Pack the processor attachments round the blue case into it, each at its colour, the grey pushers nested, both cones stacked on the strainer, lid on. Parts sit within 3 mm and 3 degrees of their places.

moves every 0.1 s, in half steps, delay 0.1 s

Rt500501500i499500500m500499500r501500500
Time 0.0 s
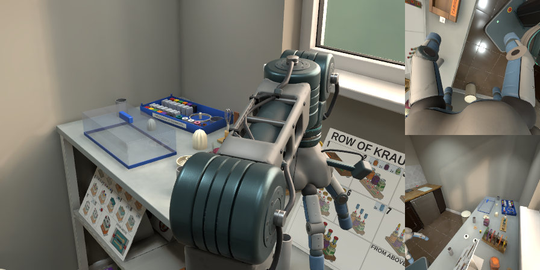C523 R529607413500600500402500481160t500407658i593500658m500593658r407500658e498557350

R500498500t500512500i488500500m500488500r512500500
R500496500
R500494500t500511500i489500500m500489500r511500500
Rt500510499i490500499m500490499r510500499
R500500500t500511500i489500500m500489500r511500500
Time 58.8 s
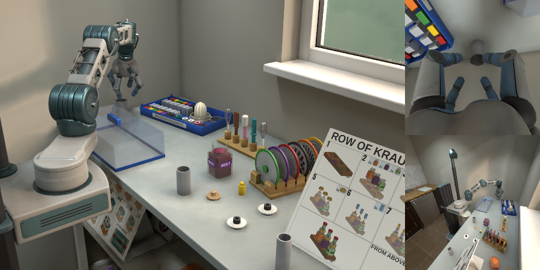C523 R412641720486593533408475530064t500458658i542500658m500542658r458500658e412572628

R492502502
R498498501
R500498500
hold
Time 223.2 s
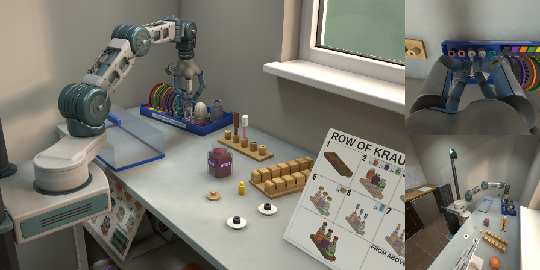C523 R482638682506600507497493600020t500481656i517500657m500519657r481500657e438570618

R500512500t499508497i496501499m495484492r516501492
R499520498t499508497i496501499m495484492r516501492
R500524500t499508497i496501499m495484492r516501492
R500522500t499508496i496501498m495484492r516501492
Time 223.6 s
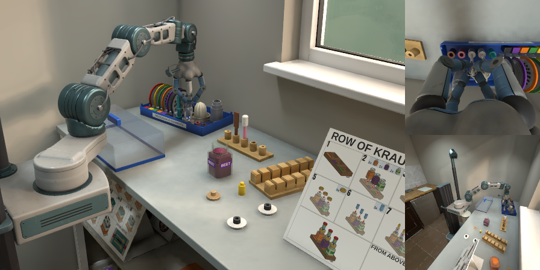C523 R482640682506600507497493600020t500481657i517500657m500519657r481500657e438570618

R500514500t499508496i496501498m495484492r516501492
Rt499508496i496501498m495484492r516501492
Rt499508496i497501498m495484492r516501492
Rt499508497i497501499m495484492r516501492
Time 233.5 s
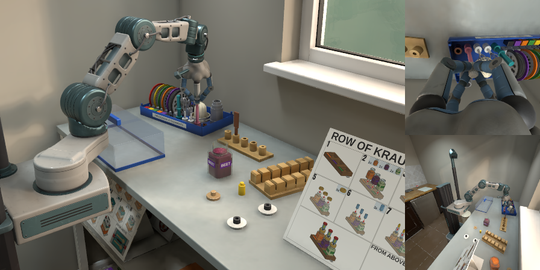C523 R489637676501597522498478597014t500485657i516500657m500518656r484500656e443562607

hold
R500510500
R500524500
R500528500
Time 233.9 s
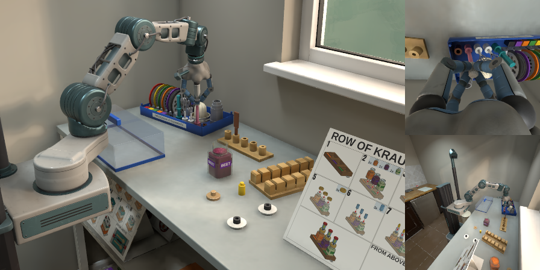C523 R489638676501597522498478597014t500485657i516500657m500518656r484500656e443562607

R500524500
R500514500
hold
hold
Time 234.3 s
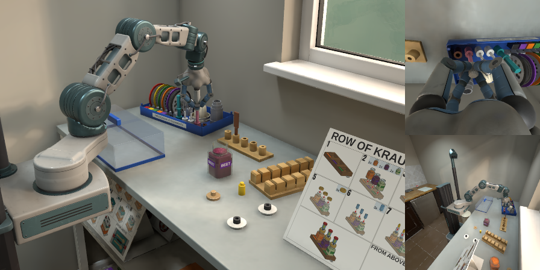C523 R489643676501597522498478597014t500485657i516500657m500518656r484500656e443563608

Rt500513493i478500487m500479489r521500488
Rt500505498i492500497m500493497r507500497
Rt500499500i501500500m500501500r499500500
Rt500497500i503500500m500503500r497500500
Rt500495500i505500500m500505500r495500500
Rt500493500i506500500m500506500r493500500
Rt500494500r495500500
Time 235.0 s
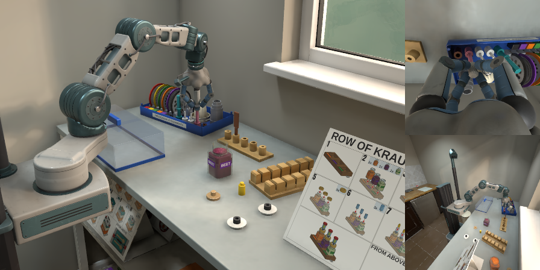C523 R489643676501597522498478597023t500480657i520500657m500522657r480500657e443563608

Rm500501500
hold
Rr500500501
Rt500500501
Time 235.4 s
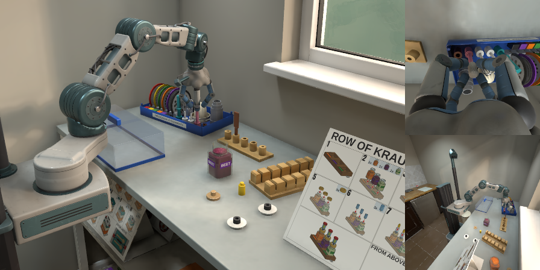C523 R489643676501597522498478597030t500475657i524500658m500524657r476500658e443563608

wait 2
R500490500
R500476500
R500462500
R503452497
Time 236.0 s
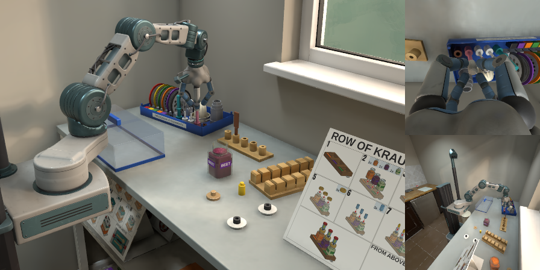C523 R489640676501597522498478597030t500476658i524500658m500524657r476500658e443563608

R511442486499502498500
R523438474499504498500
R543446454500506496500
R559462438500508496500
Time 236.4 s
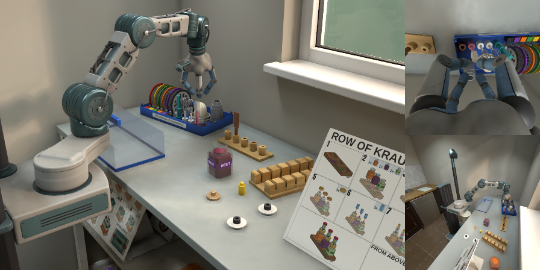C523 R492627672503597522499478598030t500476658i524500658m500524657r476500658e444560604

R568480427500508496500
R571496424501508497500e520496467
R571506425501510497500
R570512426500510496500
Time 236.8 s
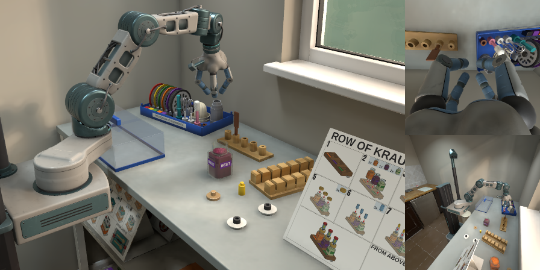C523 R507624656508597523505477597030t500476658i524500658m500524657r476500658e447557597

R568516427500508496500
R562516434500508496500
R547514450500506496500
R531510466
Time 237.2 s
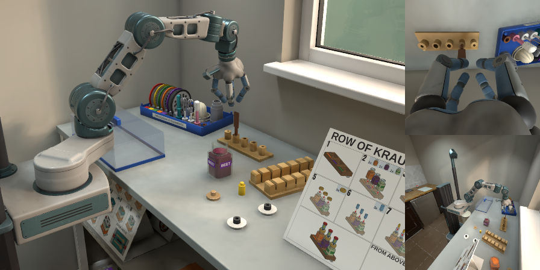C523 R521627642512597522510476597030t500476658i524500658m500524657r476500658e452557590

R516504482499502498500
R507502492
hold
hold
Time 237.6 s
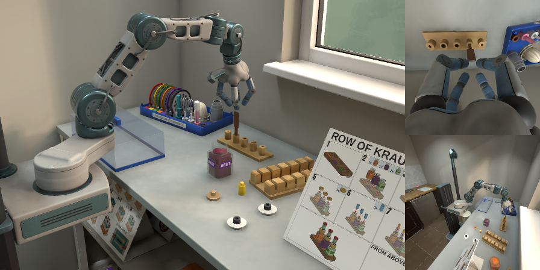C523 R524628639513597522511476597030t500476658i524500658m500524657r476500658e454557589

R500516500
R501532502
R501540502
R500540500
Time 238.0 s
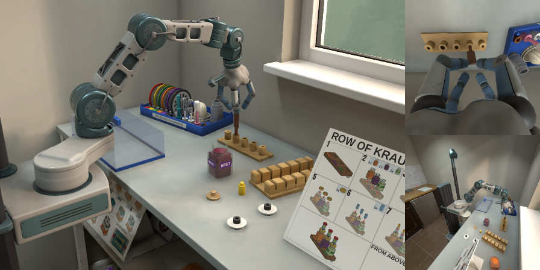C523 R524633639513597522511477597030t500476658i524500658m500524657r476500658e454558589

R499536498
R500532500
R500518500
hold
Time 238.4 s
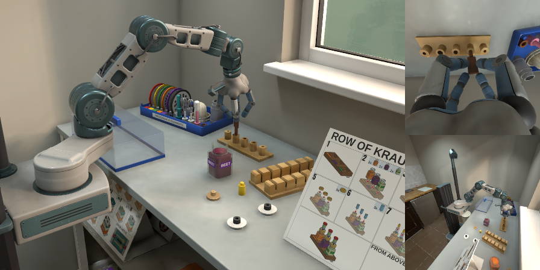C523 R524640639513597522511476597030t500476658i524500658m500524657r476500658e455559590

hold
R500500500
Rt500506500i495500500m500496501r506500500
hold
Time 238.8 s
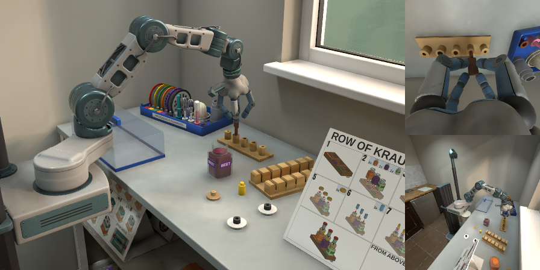C523 R524640639513597522511476597030t500476658i524500658m500524657r476500658e455559590

Rt500506500i495500500r506500500
Rt500506500i495500500m500495500r506500500
Rt500506500i495500500m500494500r506500500
Rt500506500i495500500m500494500r506500500
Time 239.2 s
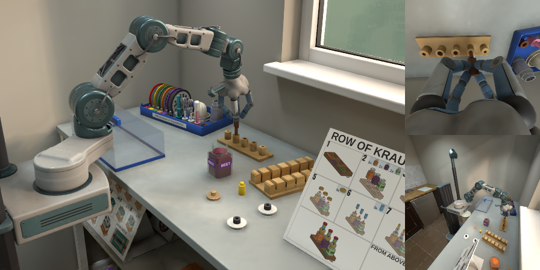C523 R524640639513597522511477597017t500484658i518500658m500519658r483500658e455559590

Rt500501500i494500500m500494500r501500500
Rt500505497i494500497m500494497r508500496
Rt500513493i483500490m500483490r519500489
Rt500520488i474500482m500474482r529500481
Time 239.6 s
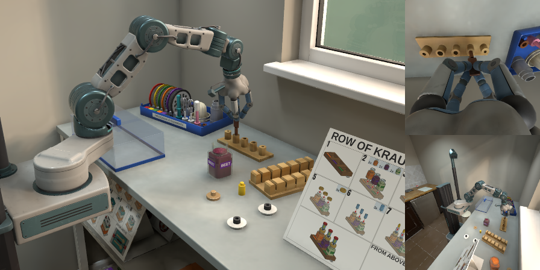C523 R524640639513597522511477597011t500486658i515500658m500516658r485500658e455559590

R500498500t500520488i472500481m500472481r530500480
R500486500i474500482r530500480
R500472500i474500483
R500456500
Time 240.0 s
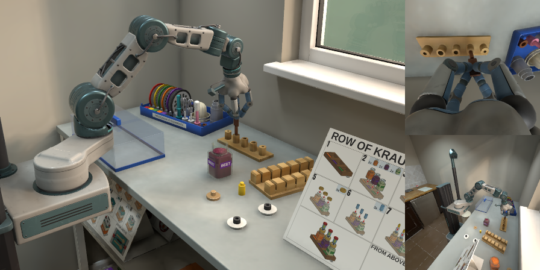C523 R524639639513597522511477597007t500488657i513500656m500514657r486500657e455559590

R499444503
R489434514
R473434528501496502500
R454446549501492502500
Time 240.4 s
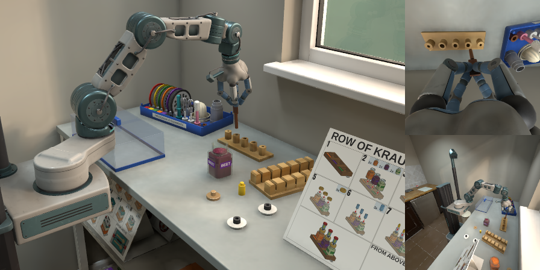C523 R522626641513597522511476597007t500488657i513500656m500514657r487500657e453557589

R440464567500490500500
R428482579500488500500
R425496581500488500500
R429508576500490500500e463508539
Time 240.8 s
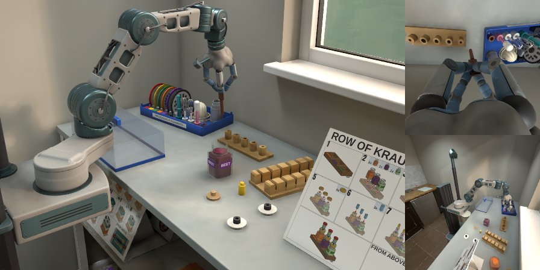C523 R509619655511597523503476597007t500488657i513500656m500514657r487500657e448555593

R434514572500490500500e467510537
R448514555500492500500e476508529
R468510535
R483504516503498501500
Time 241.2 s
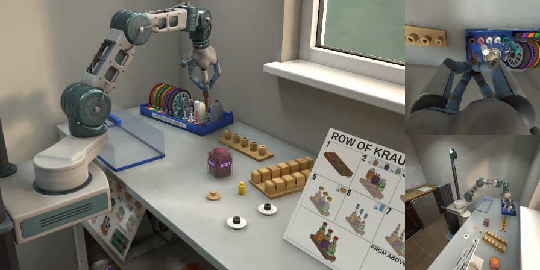C523 R496622669510597523497477597007t500488657i513500656m500514657r487500657e441557601

R491500509
R499500503500500500500i474499483m499474483r529499480
hold
R500500500
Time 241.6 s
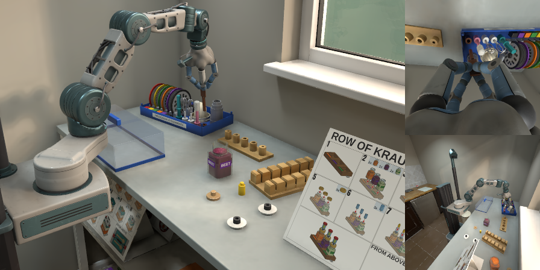C523 R495622671509597524496476597007t500488657i513500656m500514657r487500657e440557602

R499500498i474499483m499474483r529499481
Ri474499483m499474483r529499481
Ri474499483m499474483r529499480
Ri474499483m499474483r529499480
Ri474499483m498474483r529499480
R500502500i474499483m498474483r529499480
R502516499495500504500i474499483m498474483r529499480
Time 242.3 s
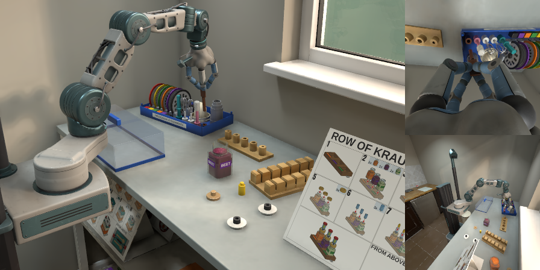C523 R495622670509597524497476597007t500488657i513500656m500514657r487500657e440557602

R505532496492500510500i474499483m498474483r529499480
R507544497492500510500i474499483m498474483r529499480
R504546498494500507500i474499483m498474483r529499480
R499538498i474499483m498474483r529499480
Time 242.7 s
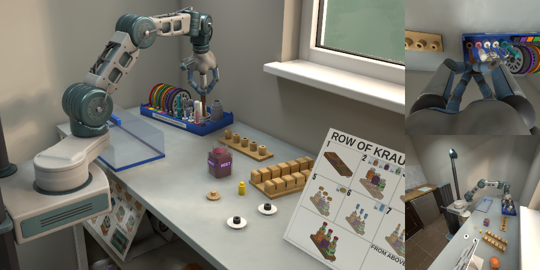C523 R496629670504598519498481598007t500488657i513500656m500514657r487500657e445560604

R499530498i474499483m498474483r529499480
R500522500i474499483m498474483r529499480
R500518500i474499483m498474483r529499480
R500510500t499518489i474499483m498474483r529499480
